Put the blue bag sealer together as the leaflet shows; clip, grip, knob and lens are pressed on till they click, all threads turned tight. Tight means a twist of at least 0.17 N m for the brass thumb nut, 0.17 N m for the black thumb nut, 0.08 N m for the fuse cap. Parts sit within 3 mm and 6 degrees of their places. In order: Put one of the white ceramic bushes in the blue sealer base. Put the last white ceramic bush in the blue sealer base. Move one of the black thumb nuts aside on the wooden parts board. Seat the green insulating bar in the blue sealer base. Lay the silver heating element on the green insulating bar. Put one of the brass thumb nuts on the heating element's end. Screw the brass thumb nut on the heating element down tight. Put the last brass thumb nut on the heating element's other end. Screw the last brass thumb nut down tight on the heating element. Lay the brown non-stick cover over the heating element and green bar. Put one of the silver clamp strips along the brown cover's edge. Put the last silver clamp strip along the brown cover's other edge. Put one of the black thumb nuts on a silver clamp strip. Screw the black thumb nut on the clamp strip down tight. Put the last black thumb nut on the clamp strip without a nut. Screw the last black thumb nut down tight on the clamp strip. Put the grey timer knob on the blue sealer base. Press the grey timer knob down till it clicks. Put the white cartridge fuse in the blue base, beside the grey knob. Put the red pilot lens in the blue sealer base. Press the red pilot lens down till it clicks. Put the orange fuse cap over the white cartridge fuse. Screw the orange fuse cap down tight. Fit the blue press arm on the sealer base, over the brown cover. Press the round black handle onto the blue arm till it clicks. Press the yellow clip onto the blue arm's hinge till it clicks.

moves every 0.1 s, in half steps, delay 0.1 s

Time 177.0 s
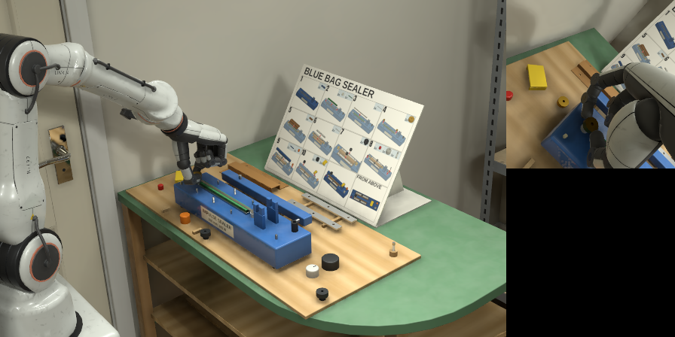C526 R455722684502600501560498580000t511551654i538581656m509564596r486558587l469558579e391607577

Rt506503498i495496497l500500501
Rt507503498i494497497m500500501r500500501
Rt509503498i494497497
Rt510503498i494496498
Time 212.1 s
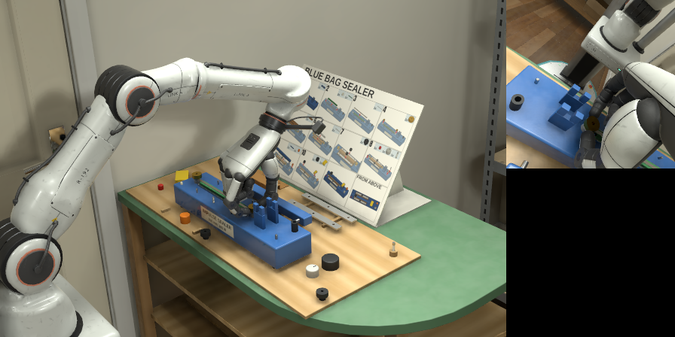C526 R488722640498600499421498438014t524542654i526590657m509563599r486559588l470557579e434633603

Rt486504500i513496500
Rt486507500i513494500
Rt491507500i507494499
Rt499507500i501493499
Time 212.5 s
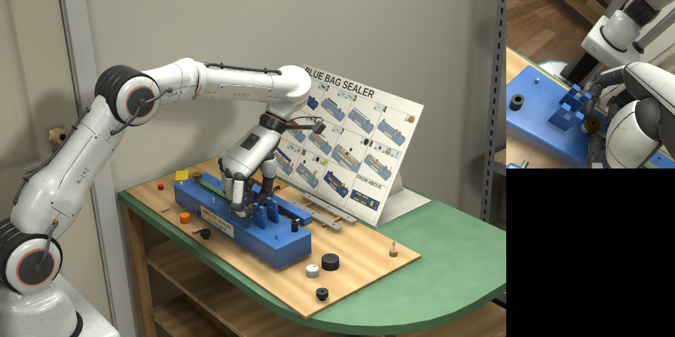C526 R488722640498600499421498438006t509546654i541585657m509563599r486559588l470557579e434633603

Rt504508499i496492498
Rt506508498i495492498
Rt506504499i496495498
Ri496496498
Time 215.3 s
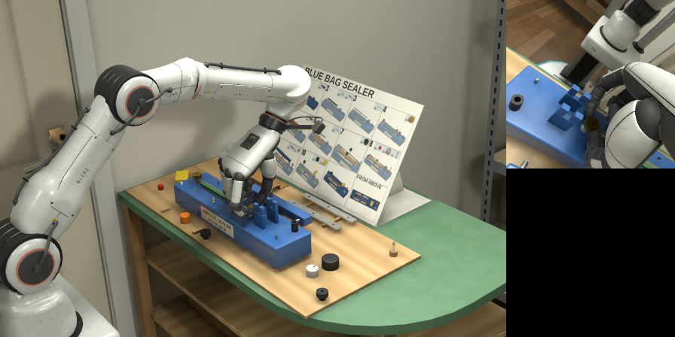C526 R488722640498600499421498438003t515549654i533584657m509563599r486559588l470557579e434633603

Rt509504497i494495497
Rt508505497
Rt504499500i497501500
Rt502496500i499504500
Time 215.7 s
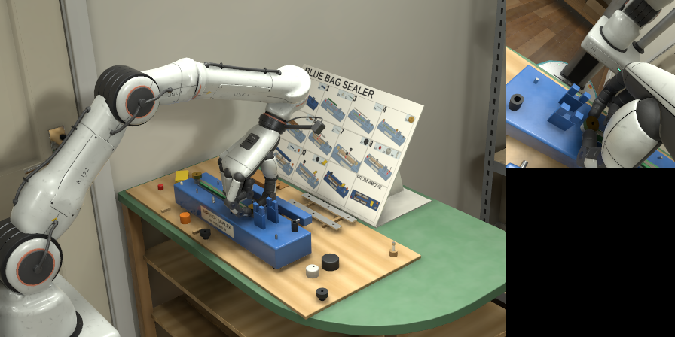C526 R488722640498600499421498438008t524545654i525586657m509563599r486559588l470557579e434633603

Rt501495500i500505500
Rt497497500i504503500
Rt490500500i509499500
Rt485505500i513495500
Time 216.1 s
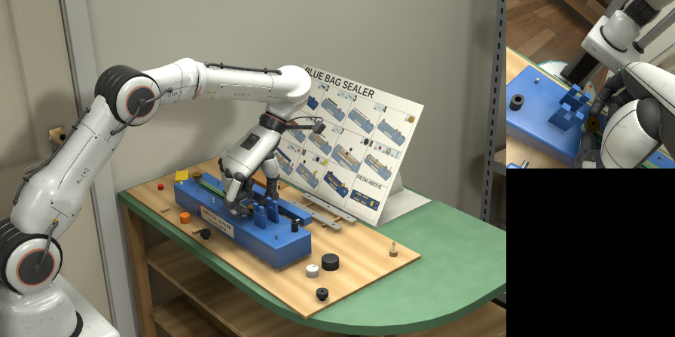C526 R488722640498600499421498438014t522541654i528591657m509563599r486559588l470557579e434633603

Rt486507500i512493500
Rt493507500i506494499
Rt500507499i500493498
Rt506508499i496492498
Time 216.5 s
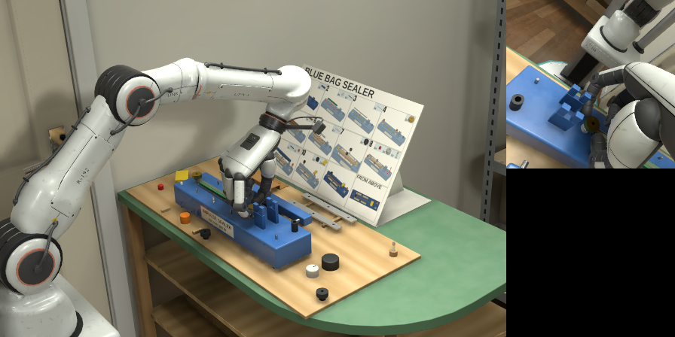C526 R488722640498600499421498438002t508550654i541582656m509563599r486559588l470557579e434633603

Rt506508498i495492498
Rt506504499i496495498
Rt506503499i496496498
Rt507502498i495497497
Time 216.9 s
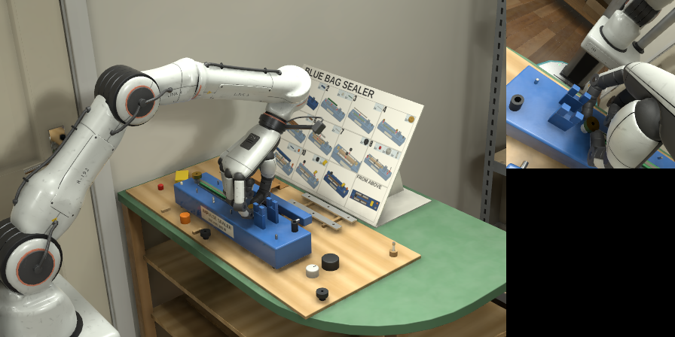C526 R488722640498600499421498438000t511552654i539580657m509563599r486559588l470557579e434633603

Rt509502498i494497497
Rt509502498i493497497
Rt510503498i493496497
Rt510504498i494496497
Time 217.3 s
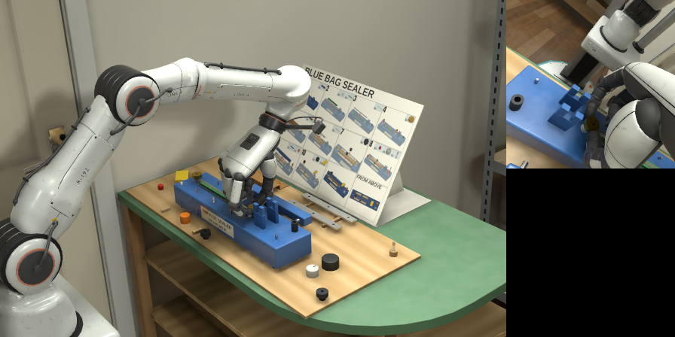C526 R488722640498600499421498438006t517547654i531585657m509563599r486559588l470557579e434633603

Rt509505497i495495497
Rt507506497i498494497
Rt503498500i499502500
Rt501495500i500504500
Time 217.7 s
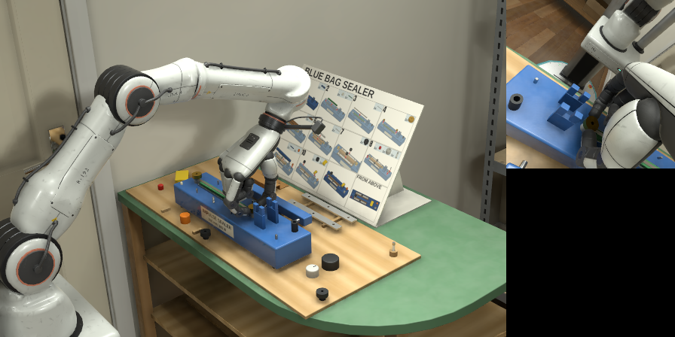C526 R488722640498600499421498438008t524546654i525586657m509563599r486559588l470557579e434633603

Rt499496500i502504500
Rt493498500i507501500
Rt487503500i512497500
Rt485506500i513494500
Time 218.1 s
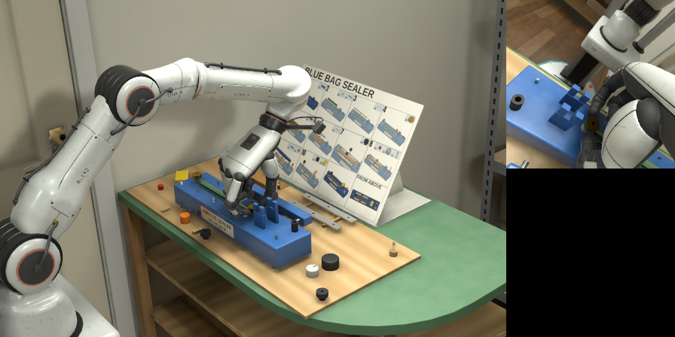C526 R488722640498600499421498438013t517542654i533589657m509563599r486559588l470557579e434633603

Rt490507499i509493499
Rt497507500i502493499
Rt504508499i497492498
Rt506508499i495492498
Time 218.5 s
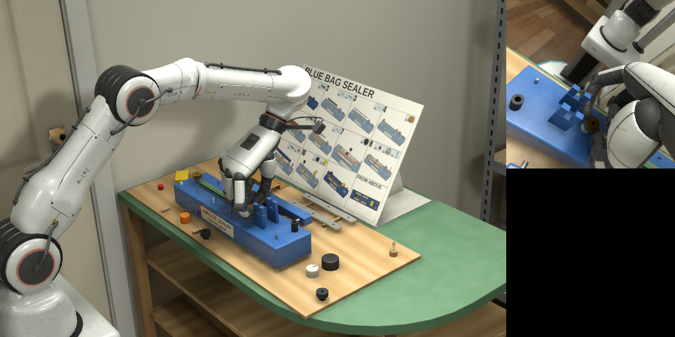C526 R488722640498600499421498438001t508550654i541582656m509563599r486559588l470557579e434633603

Rt506505499
Rt506504499i495496498
Rt507503498i495496497
Rt508502498i494497497
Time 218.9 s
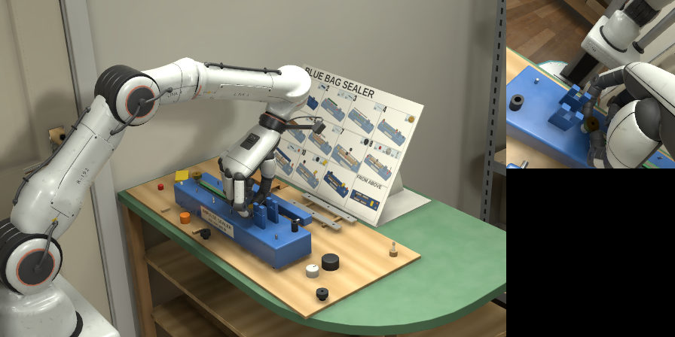C526 R488722640498600499421498438000t511551655i538581657m509563599r486559588l470557579e434633603

Rt509503498i494497497
Rt509503498i493496497
Rt509504497i493496497
Rt509504497i495495497
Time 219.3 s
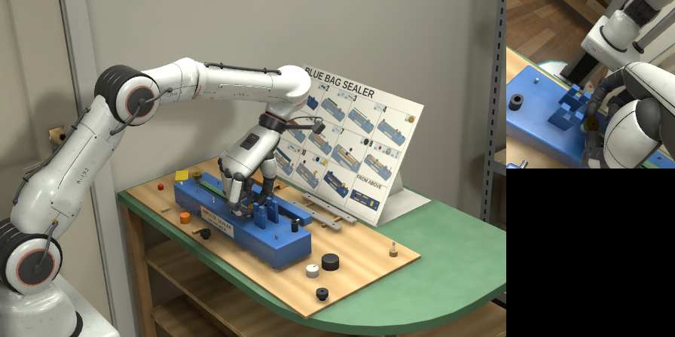C526 R488722640498600499421498438006t519547655i529585657m509563599r486559588l470557579e434633603

Ri497494497
Rt503498500i498501500
Rt501495500i499504500
Rt500495500i500505500
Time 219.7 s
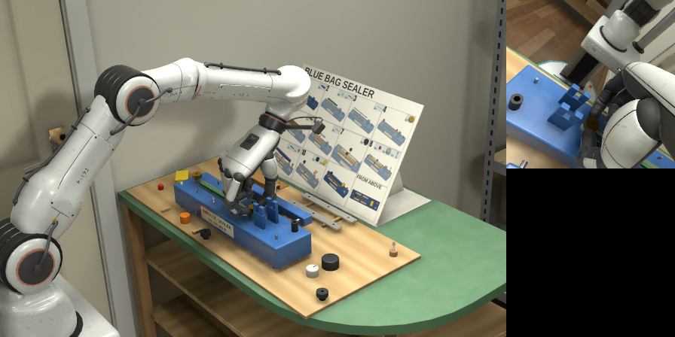C526 R488722640498600498421498438009t524545654i525587657m509563599r486559588l470557579e434633603

Rt496497499i505503499
Rt489501500i510499500
Rt485505500i514495500
Rt487507500i511493500
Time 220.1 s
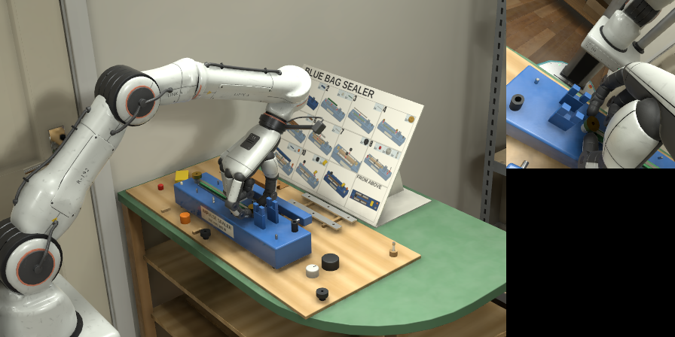C526 R488722640498600499421498438013t516542654i533589657m509563599r486559588l470557579e434633603

Rt494507500i505493499
Rt502508499i499493498
Rt506508499i495492498
Rt507506499
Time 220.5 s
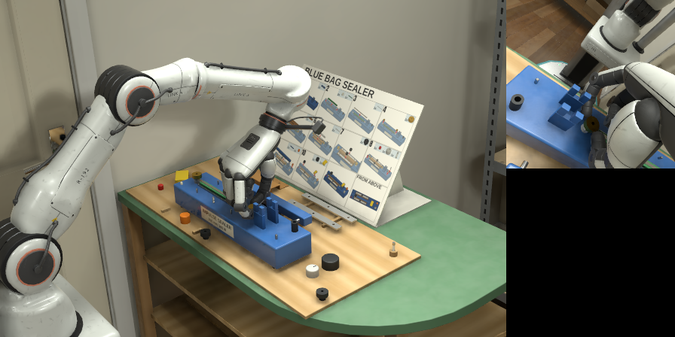C526 R488722640498600499421498438000t510552654i540580656m509563599r486559588l470557579e434633603

Rt505503499i496496498
Rt506503499i496496498
Rt507502498i495497497
Rt508502498i494497497
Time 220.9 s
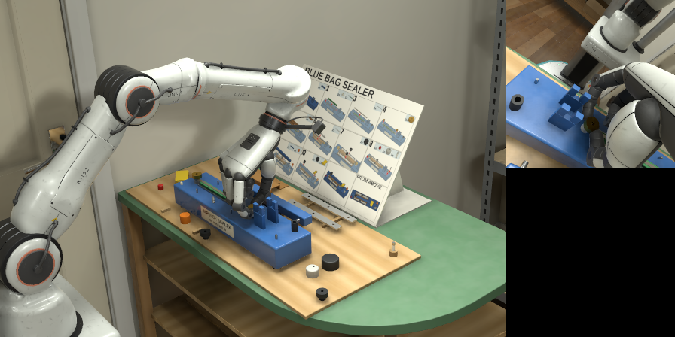C526 R488722640498600499421498438000t512551654i537581657m509563599r486559588l470557579e434633603

Rt509502498i493497497
Rt510503498i494496498
Rt509504497i494496497
Rt508505497
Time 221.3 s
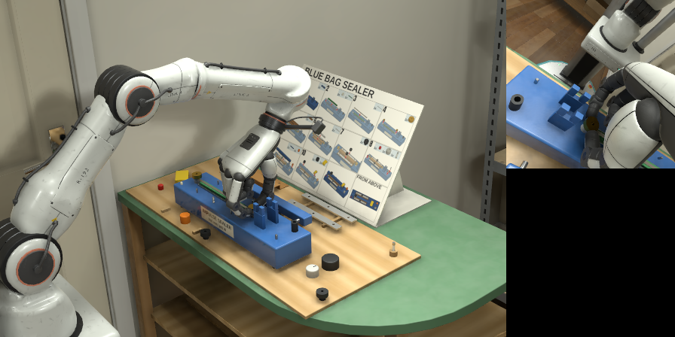C526 R488722640498600499421498438006t520547654i528585657m509563599r486559588l470557579e434633603

Rt504499500i497501500
Rt503497500i499503500
Rt501495500i499505500
Rt498496500i502503500
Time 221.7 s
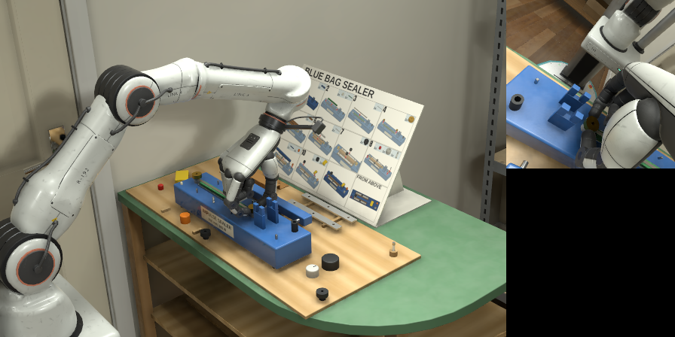C526 R488722640498600498421498438010t524544654i525588657m509563599r486559588l470557579e434633603

Rt492499500i508500500
Rt486504500i513496500
Rt485507500i513493500
Rt491507500i507494500
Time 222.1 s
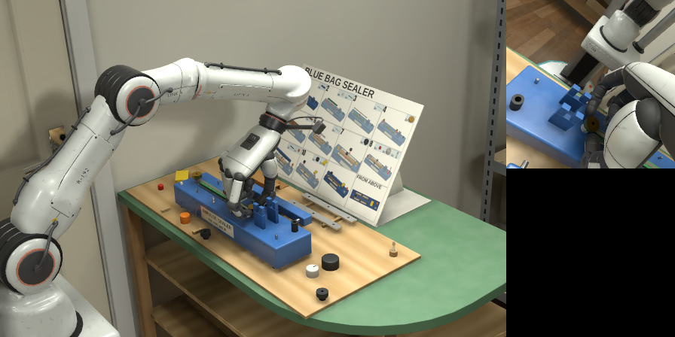C526 R488722640498600499421498438010t513544654i536588657m509563599r486559588l470557579e434633603

Rt499507499i501493498
Rt505508499i496492498
Rt506508498i495492497
Rt506504499i496495498
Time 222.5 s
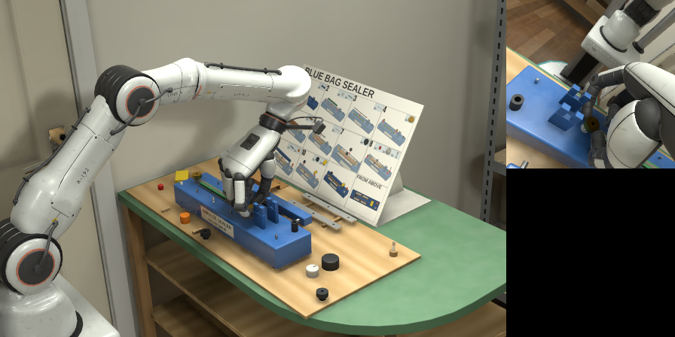C526 R488722640498600499421498438000t510552654i539580656m509563599r486559588l470557579e434633603

Rt506503499i496496498
Rt507502499i495497498
Rt508502498i494497497
Rt509502498i494497497
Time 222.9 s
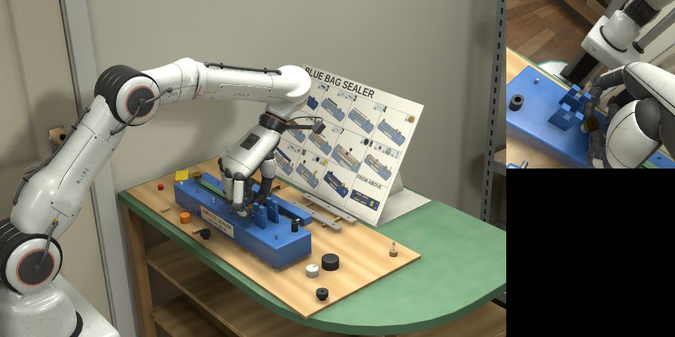C526 R488722640498600499421498438001t512551654i536582657m509563599r486559588l470557579e434633603

Rt510503498i494497497
Rt510504497i494496497
Rt509505497i495495497
hold
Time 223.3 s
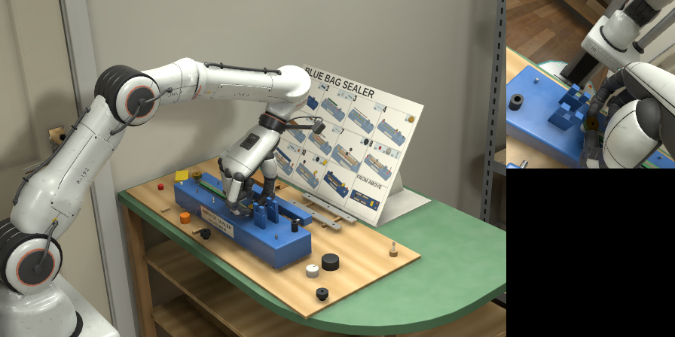C526 R488722640498600499421498438007t520546654i528586657m509563599r486559588l470557579e434633603

Rt503498500i498501500
Rt502495500i500504500
Rt500495500i501504500
Rt495498500i506502500
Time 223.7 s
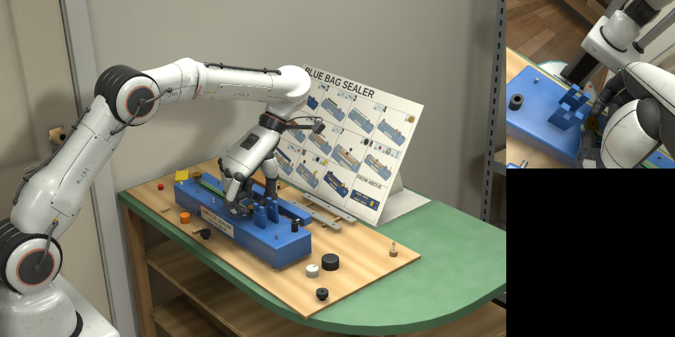C526 R488722640498600498421498438012t524543654i526589657m509563599r486559588l470557579e434633603

Rt488502500i511498500
Rt485506500i513494500
Rt488508500i509493500
Rt496507499i504494499
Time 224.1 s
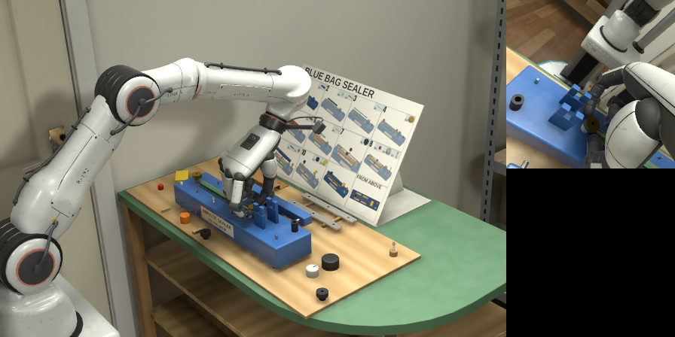C526 R488722640498600499421498438006t508547654i540585657m509563599r486559588l470557579e434633603

Rt503508499i498493498
Rt506508498i495492497
Rt506505499
Rt506504499i496495498
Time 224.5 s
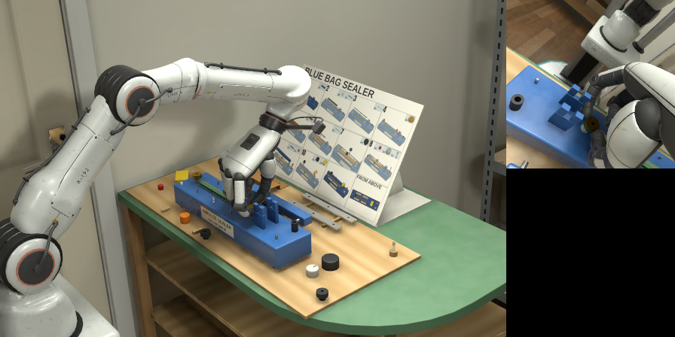C526 R488722640498600499421498438000t510552654i539580656m509563599r486559588l470557579e434633603

Rt506503499i495496498
Rt507502498i494497497
Rt509502498i494497497
Rt511502498i494497497
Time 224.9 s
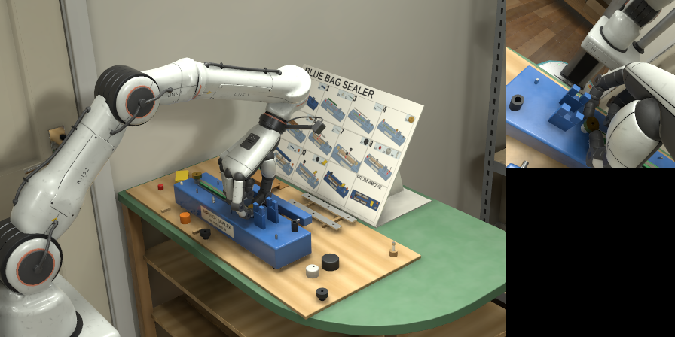C526 R488722640498600499421498438003t513549654i534583657m509563599r486559588l470557579e434633603

Rt511503498i494496497
Rt510505498i494495497
Rt508506497i496494497
Rt503499500i497500500
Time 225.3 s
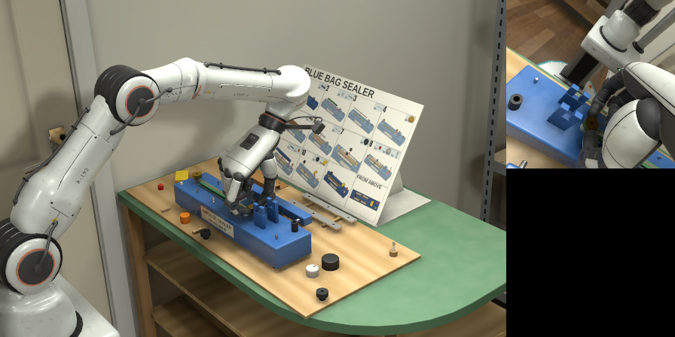C526 R488722640498600499421498438007t523546654i526586657m509563599r486559588l470557579e434633603

Rt501496500i499503500
Rt500495500i500504500
Rt497497499i504503499
Rt491500500i509500500
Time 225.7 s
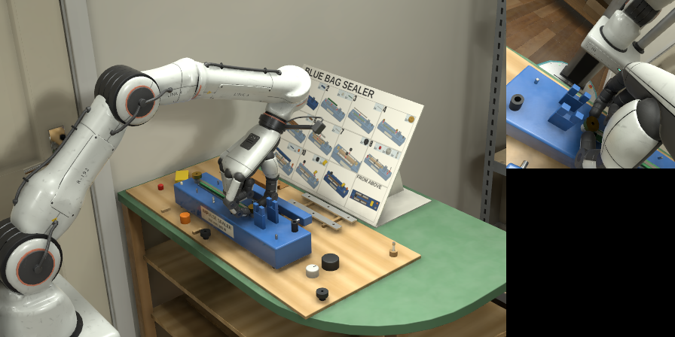C526 R488722640498600499421498438013t524542654i525590657m509563599r486559588l470557579e434633603

Rt486504500i513496500
Rt486507500i512493500
Rt493507500i507493500
Rt500508499i500493498
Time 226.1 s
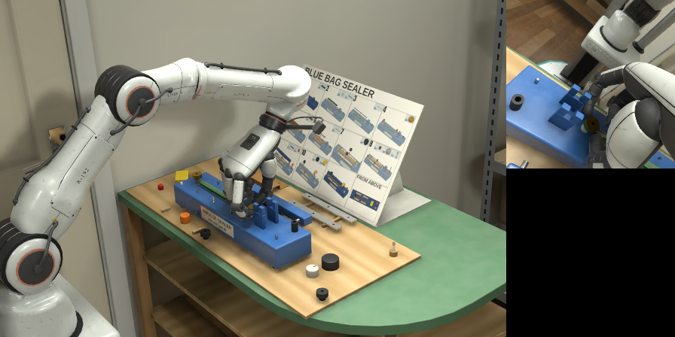C526 R488722640498600499421498438006t508547654i540585657m509563599r486559588l470557579e434633603

Rt506508499i496492498
Rt506508498i495492497
Rt506504499i496495498
Rt506503499i495496498
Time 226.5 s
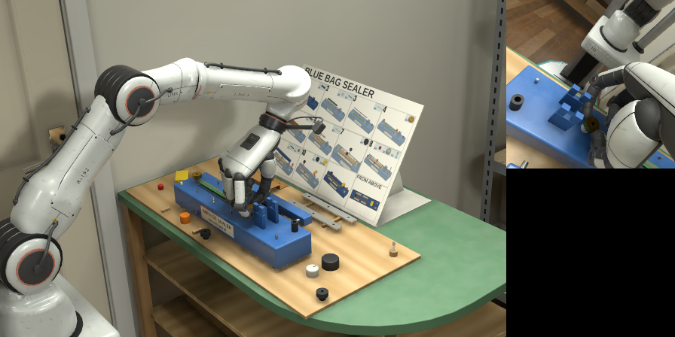C526 R488722640498600499421498438000t510552654i539580656m509563599r486559588l470557579e434633603

Rt507502498i494497497
Rt508502498i494497497
Rt509503498i494497497
Rt510503498i494496497
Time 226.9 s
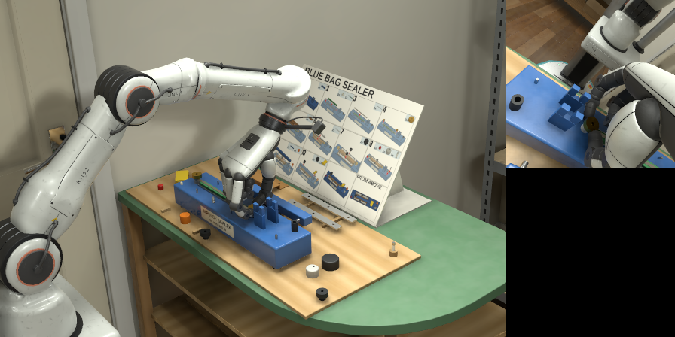C526 R488722640498600499421498438003t515549654i534583657m509563599r486559588l470557579e434633603

Rt509504498i494495497
Rt508505497i495495497
hold
Rt502497500i498502500
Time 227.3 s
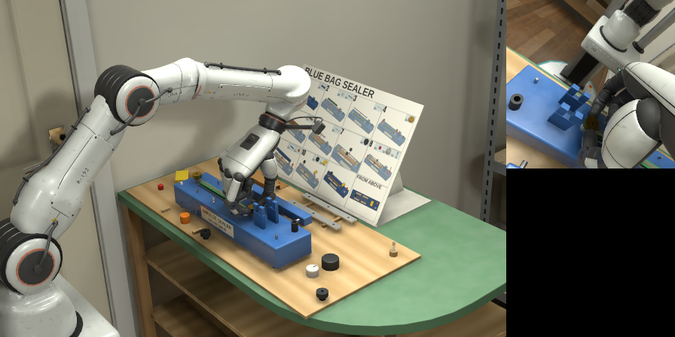C526 R488722640498600499421498438007t523547654i526586657m509563599r486559588l470557579e434633603

Rt501494500i500505500
Rt499495500i502504500
Rt493498500i507502500
Rt487503500i512497500
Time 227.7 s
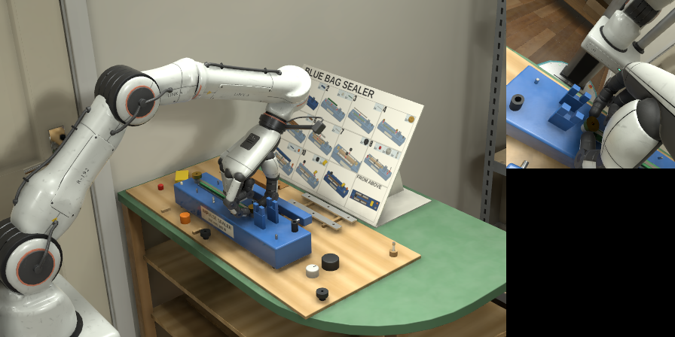C526 R488722640498600499421498438014t522541654i528590657m509563599r486559588l470557579e434633603

Rt486506500i514494500
Rt490507500i509493500
Rt497507500i502493499
Rt503508499i496492498
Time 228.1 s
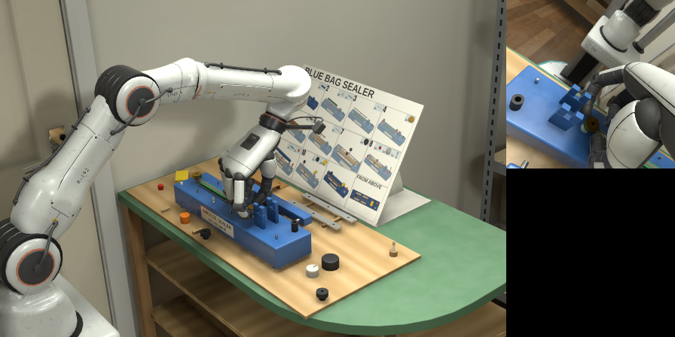C526 R488722640498600499421498438003t508549654i541583657m509563599r486559588l470557579e434633603

Rt506508498i495492497
Rt506505499i496495498
Rt506503499i496496498
Rt506502499i495497498
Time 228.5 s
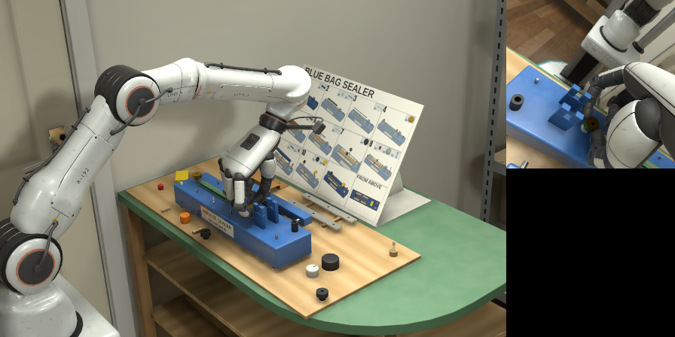C526 R488722640498600499421498438000t510552654i539580656m509563599r486559588l470557579e434633603

Rt508502498i495497497
Rt509502498i494497497
Rt510502498i494497497
Rt510503497i494496497
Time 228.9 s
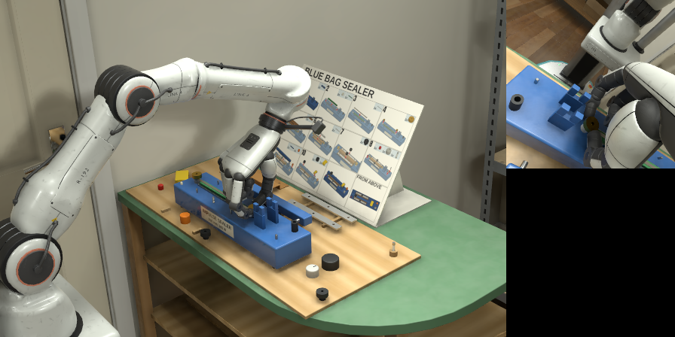C526 R488722640498600499421498438004t517548654i532584657m509563599r486559588l470557579e434633603

Rt509504497i495495497
Ri496495497
Rt503499500i497501500
Rt502496500i499504500
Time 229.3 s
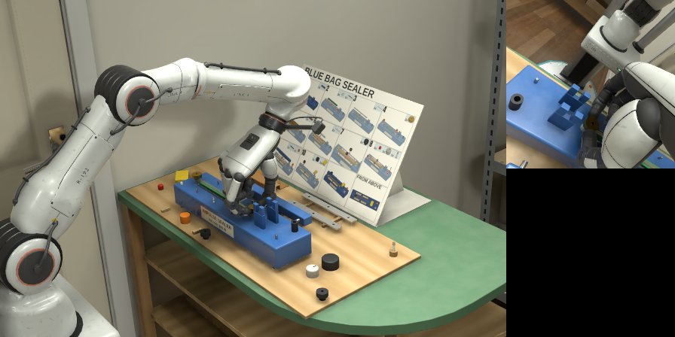C526 R488722640498600498421498438008t524546654i525586657m509563599r486559588l470557579e434633603

Rt500495500i500505500
Rt496497500i505503500
Rt489501500i510499500
Rt485505500i514494500
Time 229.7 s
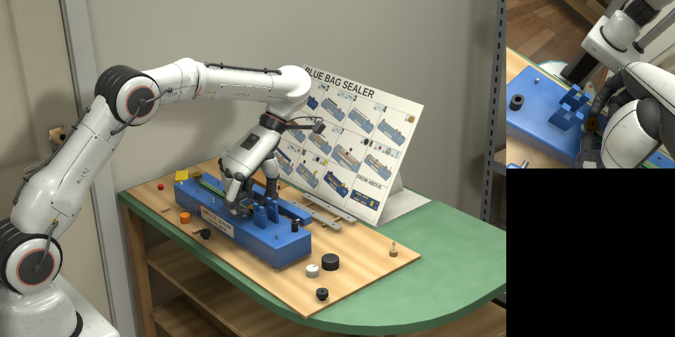C526 R488722640498600499421498438014t522541654i528591657m509563599r486559588l470557579e434633603

Rt487507500i511493500
Rt494507500i505493499
Rt502508499i499493498
Rt506508498i495492497
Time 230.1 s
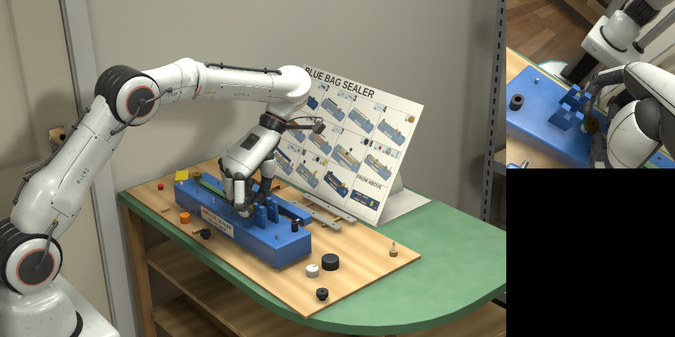C526 R488722640498600499421498438002t507549654i541582656m509563599r486559588l470557579e434633603

Rt507505499i495494498
hold
Rt506503499i496496498
Rt507502498i495497497
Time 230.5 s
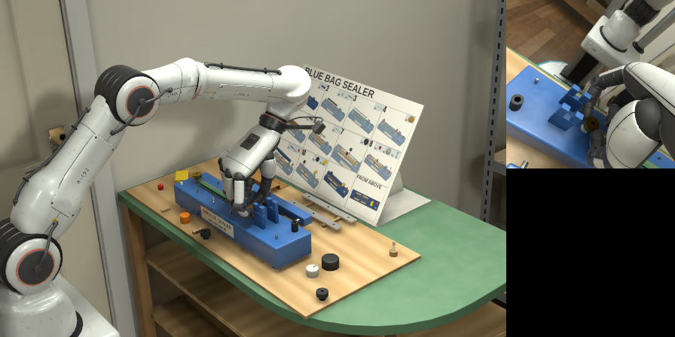C526 R488722640498600499421498438000t511552654i538581657m509563599r486559588l470557579e434633603

Rt509502498i494497497
Rt509502498i493497497
Rt510503498i494496497
Rt509504497i494495497
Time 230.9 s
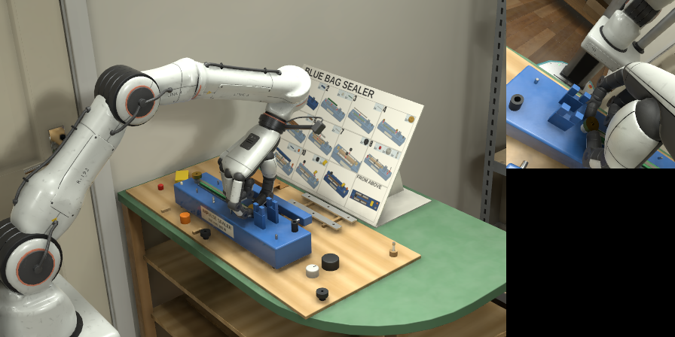C526 R488722640498600499421498438005t517548654i531584657m509563599r486559588l470557579e434633603

Rt509505497i496495497
Rt505506498
Rt503503499i499497499
Rt502497500i500502500
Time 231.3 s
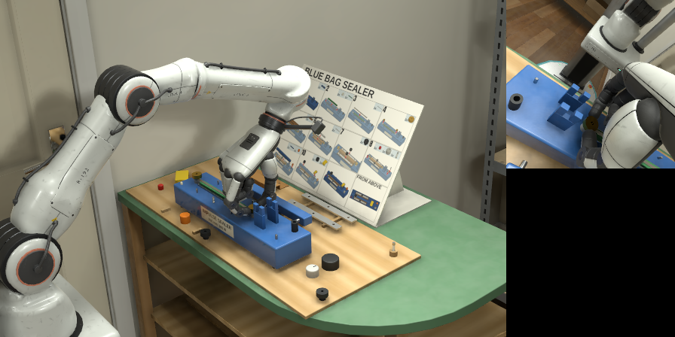C526 R488722640498600499421498438008t523545654i525586657m509563599r486559588l470557579e434633603

Rt502495500i500505500
hold
Rt500498500
hold
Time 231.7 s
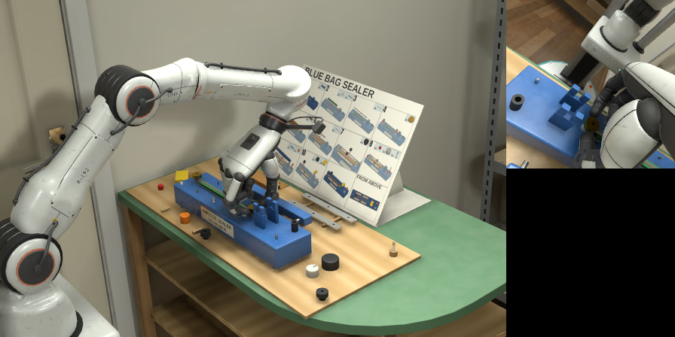C526 R488722640498600499421498438015t525541654i525591657m509563599r486559588l470557579e434633603

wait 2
Ri499501500m500499505r500499502l500499502
Rm500499507r499500503
Rt500503501i500499500r500498505l501499505
Rt500506501i501495500l501499504
Rt500505500
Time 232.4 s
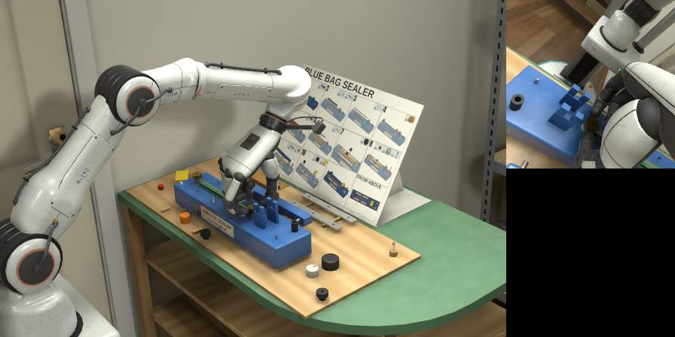C526 R488722640498600499421498438014t525541654i525592657m509562605r486558591l469556582e434633603

Rt500504500i500495500
Rt500499499i500499499
Rt500501498i500497498m500500498r500500498l500500499
Rt501503497i501495497m500499495r500500496l501500496
Rt500504498r500500496
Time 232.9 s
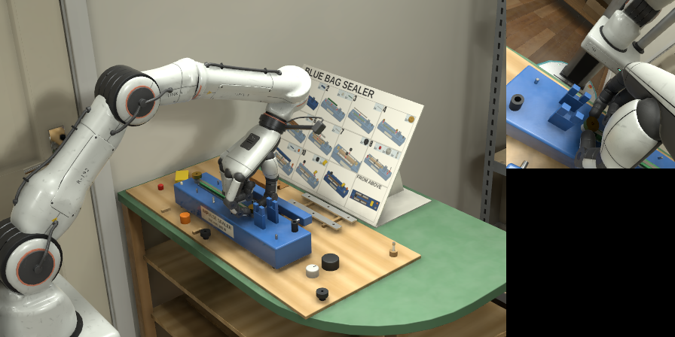C526 R488722640498600499421498438009t525545654i525587656m509562603r486557592l470555583e434633603

Rt500505499m500500495r500500496l501501496
Ri501495499m500500495r500500496l501501496
Rr500500496
Rm500500496r500501496l500501497
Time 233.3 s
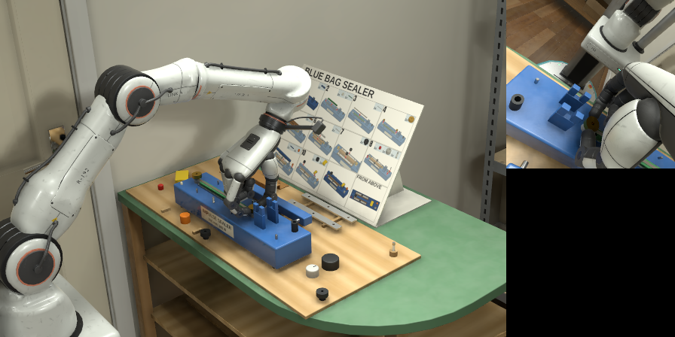C526 R488722640498600499421498438008t525545654i525587657m509561597r486557586l471556578e434633603

Rm500500496r499501496l500501497
hold
Rm500501496r499501497l500501497
hold
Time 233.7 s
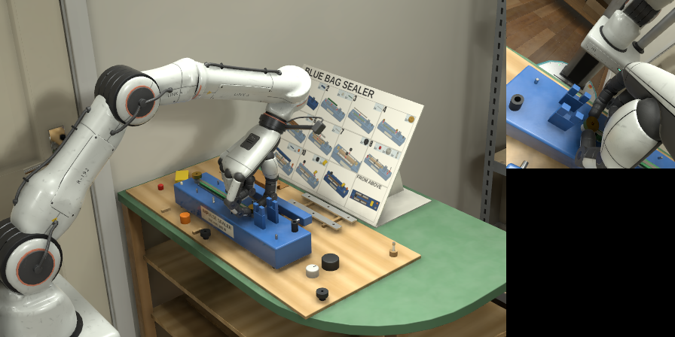C526 R488722640498600499421498438008t525545654i526587657m509561593r486558583l470557575e434633603

hold
Rm500502498r500502498l500501499
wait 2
Ri501496498m500499502r500499501l500499501
Rt500497500i500503500m500499503r500499503l500499502
Rt499495500i500505500m500499504r500499504l501499503
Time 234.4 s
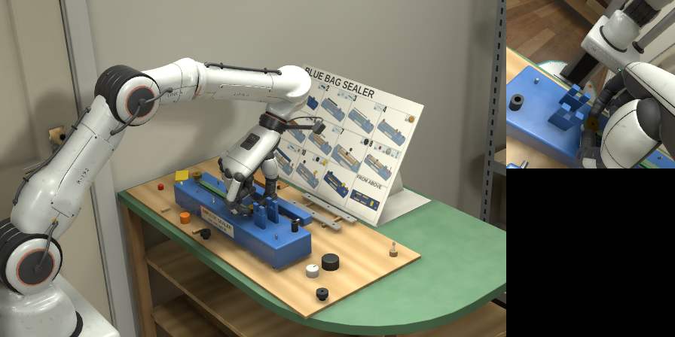C526 R488722640498600499421498438009t524545654i526587657m509563590r486559581l469558573e434633603

Rt495496500i504504500m500500504r500499504l501499503
Rt489500500i510500500m500500504r500499503l501500503
Rt486505500i513495500r500500503
Rt488506500i511494500m500500502r500500502l501500502
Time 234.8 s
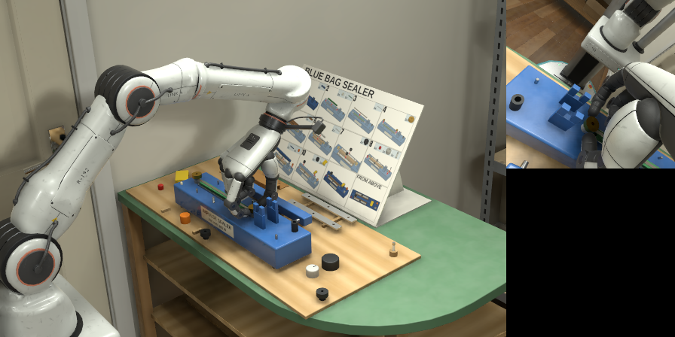C526 R488722640498600499421498438015t519541655i531591657m509563595r486558585l469557577e434633603

Rt496507500i505494500m500500502r500500502
Rt502508499i498493499
Rt506509498i495492497l500500501
Rt506506499m500500501r500500501
